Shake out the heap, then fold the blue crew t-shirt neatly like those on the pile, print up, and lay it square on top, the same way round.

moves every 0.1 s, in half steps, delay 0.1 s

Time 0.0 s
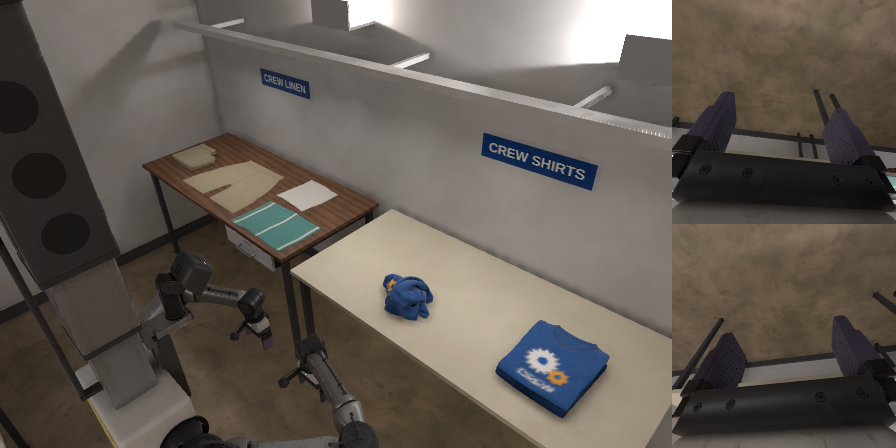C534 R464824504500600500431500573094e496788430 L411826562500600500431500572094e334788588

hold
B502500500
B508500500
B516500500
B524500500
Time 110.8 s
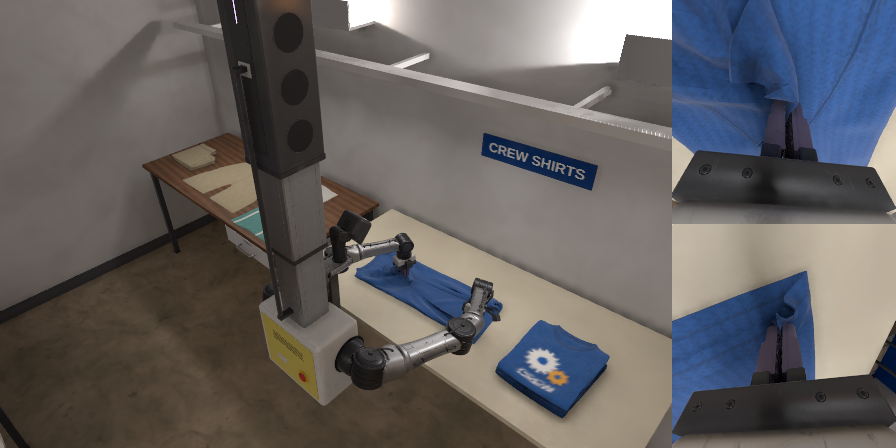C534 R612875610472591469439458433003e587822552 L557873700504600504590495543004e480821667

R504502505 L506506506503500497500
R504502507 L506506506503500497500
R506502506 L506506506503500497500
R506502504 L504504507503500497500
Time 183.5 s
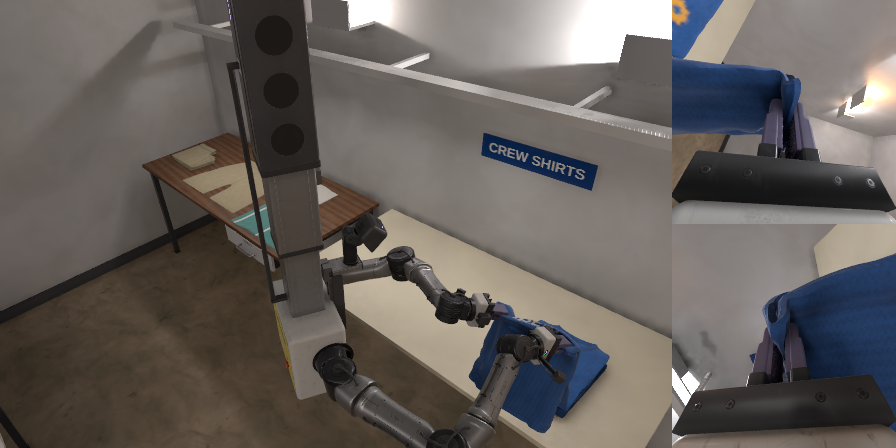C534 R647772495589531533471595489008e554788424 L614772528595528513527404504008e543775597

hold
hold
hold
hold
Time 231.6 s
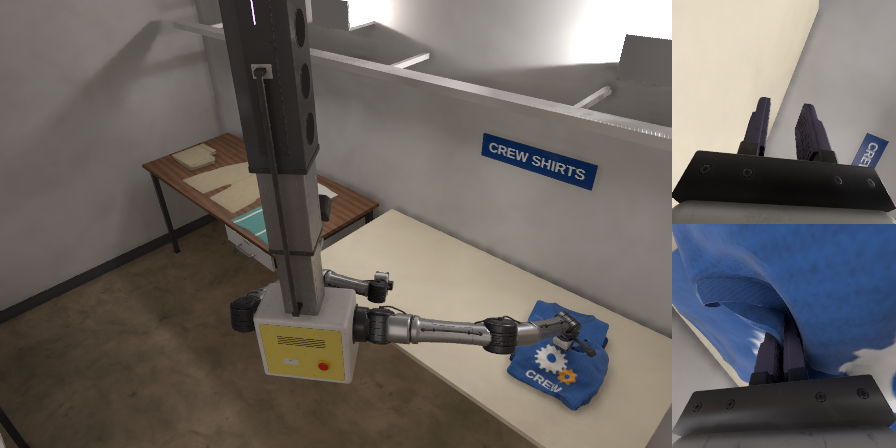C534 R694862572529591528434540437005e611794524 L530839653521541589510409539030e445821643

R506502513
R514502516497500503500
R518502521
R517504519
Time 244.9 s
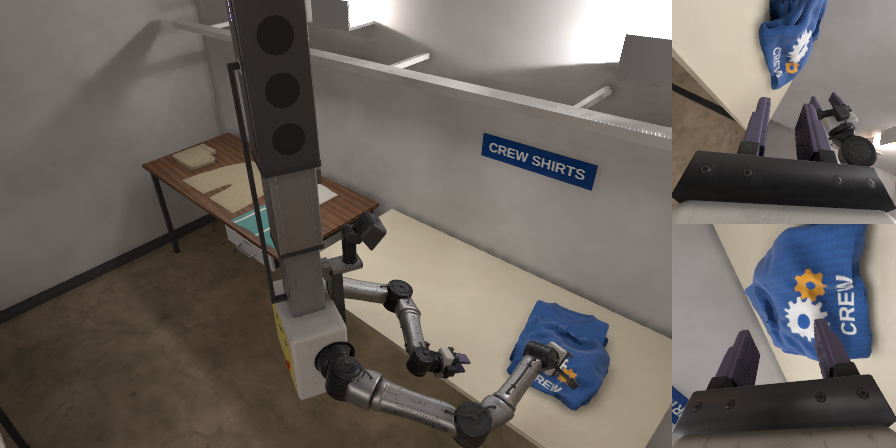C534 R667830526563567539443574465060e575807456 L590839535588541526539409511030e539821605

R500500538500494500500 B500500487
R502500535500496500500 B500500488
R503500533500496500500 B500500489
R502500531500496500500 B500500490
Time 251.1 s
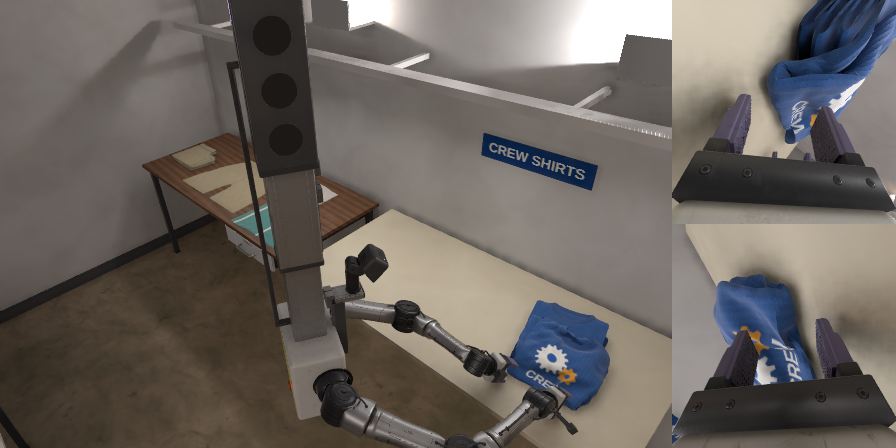C534 R671869517566562542447578467063e569842455 L636869551573562528558422521067e547841599

R525518517 L528518514
R516510509 L515510507498500501500
R508506506500500500492 L510506503498500501491
R508508506 L510506505
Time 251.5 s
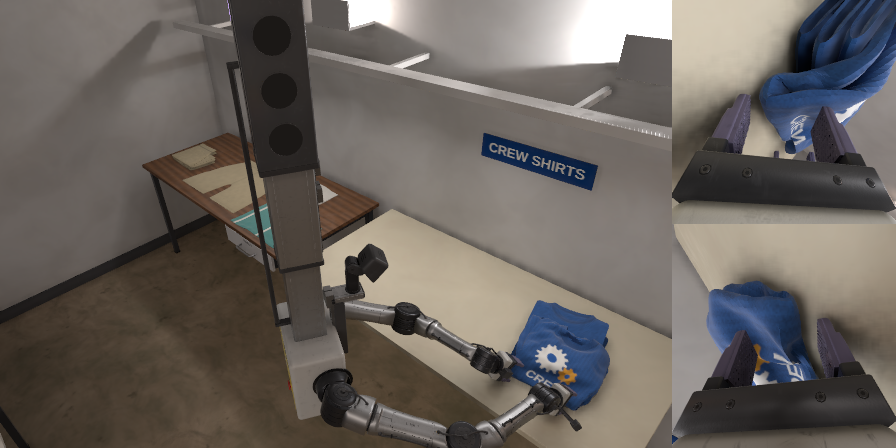C534 R676872520565565540444576466066e573841465 L641872554572565526561424522067e547841596

R511510507499500498484 L512510504502500499484
R513514508 L515512506501500497500
R511510509501498497485 L513510506501500497482
R508506506 L508506506
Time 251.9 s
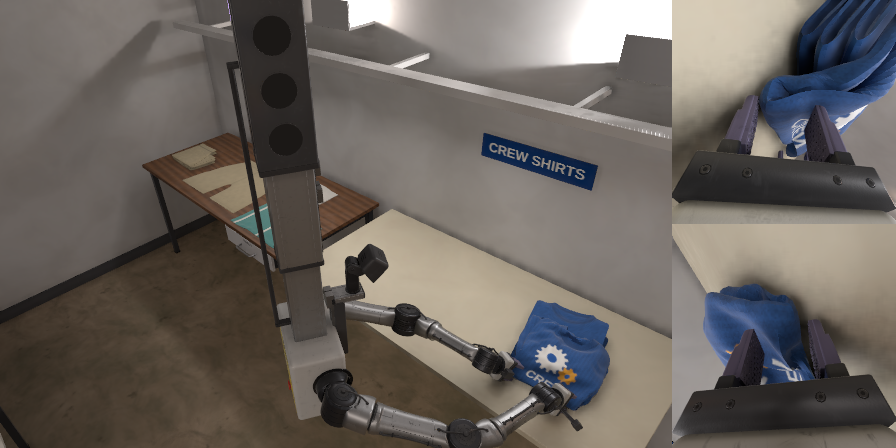C534 R677873520565565539444576466045e573841468 L643874555572565526561424521047e546841594

R503506503502500499492 L504506501499500498490
R504508501 L504508499
R505508502500500500490 L504506501500500500490
R506506504499500498490 L505506502
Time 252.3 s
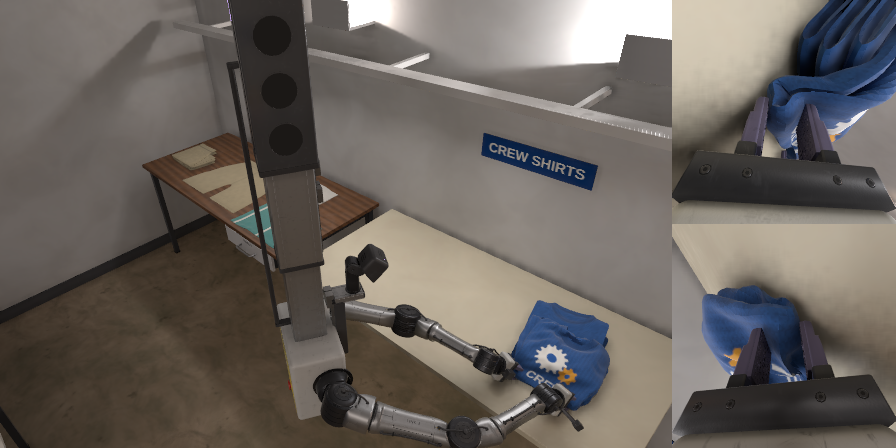C534 R678875521565565540445576466034e574842470 L644875555572565526561424521033e546842593

R506506504499500498490 L508506504500500500492
R505506502 L507508502
R505508502500500500492 L505506502500500500491
R505508502500500500492 L505506502500500500491
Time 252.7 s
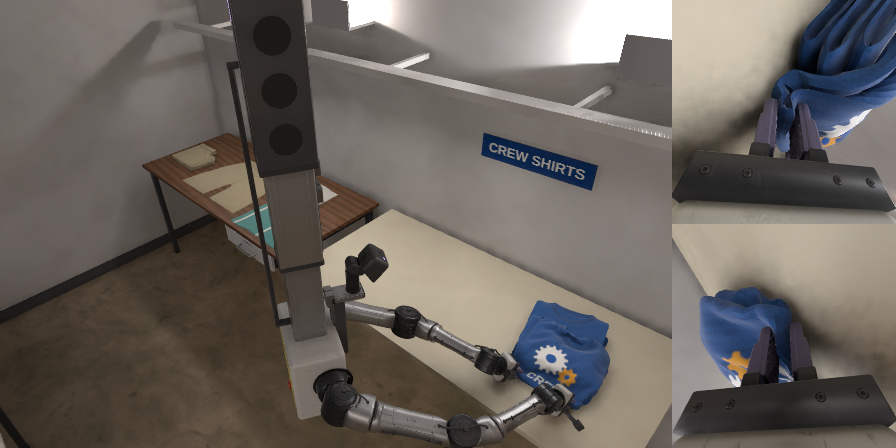C534 R680876522565565540445576466012e574843472 L645876555572565526561424521014e546842591

R506506504 L505508502500500500494
R503504503
L501504502500500500495
L501502502500500500495
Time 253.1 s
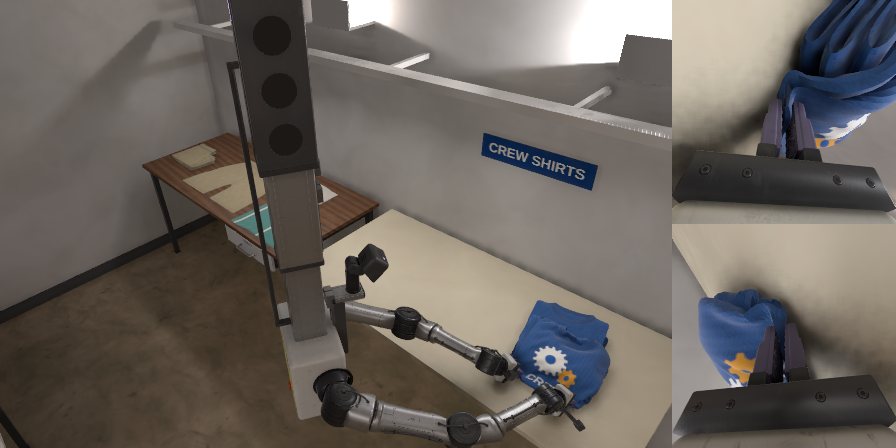C534 R680877523565564540445576466007e574843475 L646877555572564526561423521009e546842590

hold
hold
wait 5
R497494499502500499500 L496494499500500500500
R494484496503500497500 L492484496501500497500
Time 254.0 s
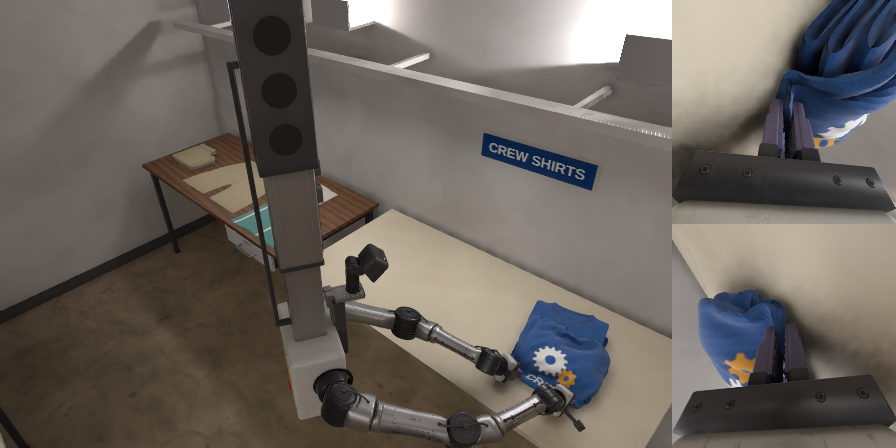C534 R680877522565564540445576466007e574843475 L646877556572564526560423521007e546842590

R493470492502500495500 L492472496502500495500
R493460492504500494500 L494462494502500493500
R497452492504500494500 L497452497502500493500
R499446496504500492500 L499444498504500492500
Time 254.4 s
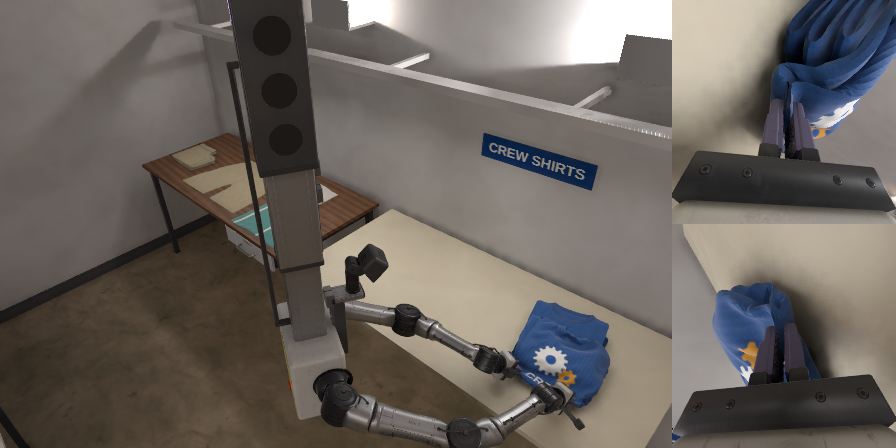C534 R679871521567561542448579468006e573842469 L645871554575561526557421520007e546841593

R503438501506500492500 L501438504503500490500
R504432505506500492495 L504434505503500490500
R506428506506500492500e504468494 L507428508503500490500e506462513
R509424508506500492500 L509424508503500490500e507456508
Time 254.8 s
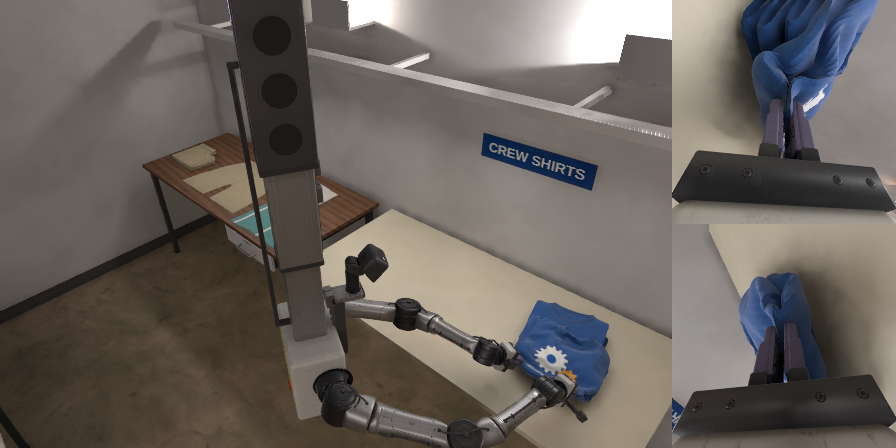C534 R679857521571556543452583471006e573838466 L645857555578556528552417518007e547836596

R509420508506500492500 L510420509503498490500
R510418509504500492500 L510418509504500492500
R510418509504500492500 L510418509504500492500
R509418508506500492500 L510418509503500490500
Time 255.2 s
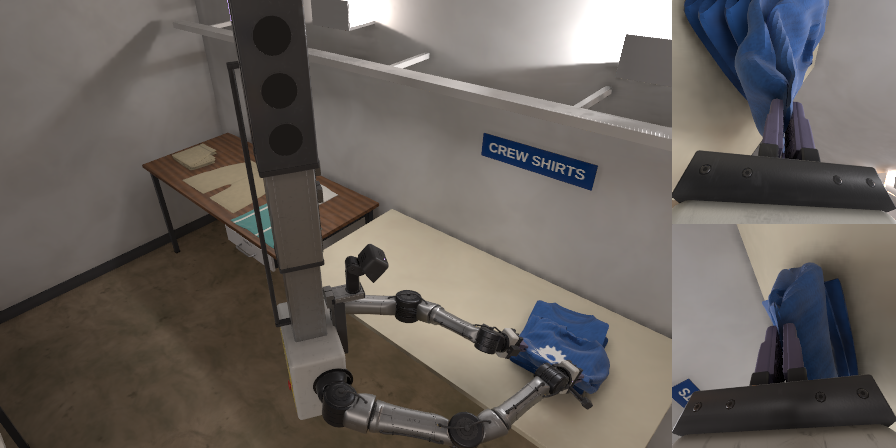C534 R681841523574550545457587474004e574831466 L647840557582550529547413516007e548827597

R509416508506500492500 L507418508503500490500
R507416508504500492500 L508416510503500490500
R506414511504500492500 L508414510504500492500
R508412510504500492500 L508412510504500492500
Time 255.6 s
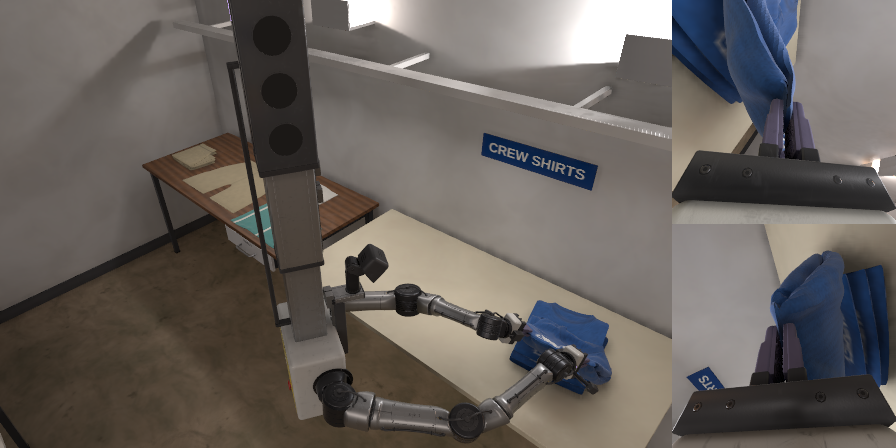C534 R683823525576545547462590477004e576824470 L649823559584544530542410515007e549819597

R506412511504500492500 L505412509504500492500
R504414511504500492500 L505412509501500491500
R501414508506502494500e498450520 L501414508501500491500
R496416506504500494500 L496416506504500492500e491450492
